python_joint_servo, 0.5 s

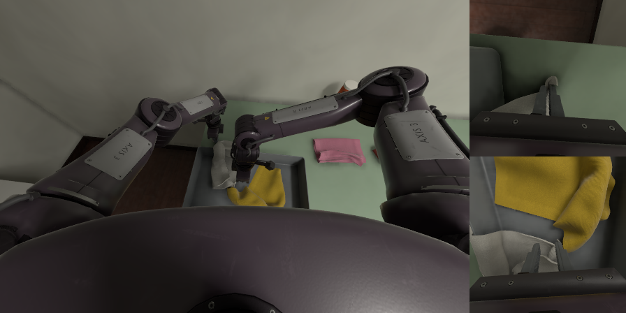R joints 86 17 -115 108 -66 -11 96, 354 -35 111, 0 0 -100, -99 12 0, 26. L joints 74 -5 -131 27 -57 27 38, 593 100 25, -5 1 -100, 99 -12 -5, 5. Torso joints 816. Base. Head 0 62. Camera 120 -1 728, 47 0 -88, 0 -100 0
right.servo_j([1.508, 0.299, -1.999, 1.879, -1.159, -0.195, 1.678])
right.gripper.move(0.026)
left.servo_j([1.296, -0.094, -2.294, 0.470, -0.998, 0.467, 0.669])
left.gripper.move(0.005)
torso.move(0.816)
base.move(0.000, 0.000, 0.000)
head.move(0.001, 1.082)

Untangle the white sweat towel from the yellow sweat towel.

right.servo_j([1.470, 0.278, -2.001, 1.857, -1.151, -0.225, 1.677])
left.servo_j([1.298, -0.089, -2.290, 0.479, -0.999, 0.462, 0.669])
left.gripper.move(0.000)
torso.move(0.813)
